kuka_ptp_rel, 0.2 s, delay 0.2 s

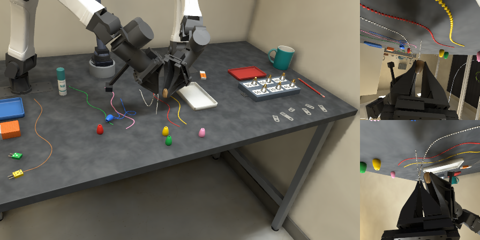R joints 47 13 107 14 67 -21, 338 73 93, 16 75 -65, -98 21 0, 3. L joints 16 -17 148 2 50 -30, 324 126 68, 36 -78 -51, 91 42 -1, 19. Camera 1101 -306 582, -69 44 -57, 46 88 12

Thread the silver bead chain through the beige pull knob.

R: PTP_REL {A1 -1.03, A2 -1.92, A3 -0.93, A4 1.12, A5 -2.72, A6 -0.64}
R: GRIP(2.2)
L: PTP_REL {A1 1.92, A2 1.85, A3 -0.96, A4 -1.84, A5 1.54, A6 1.54}
L: GRIP(17.4)
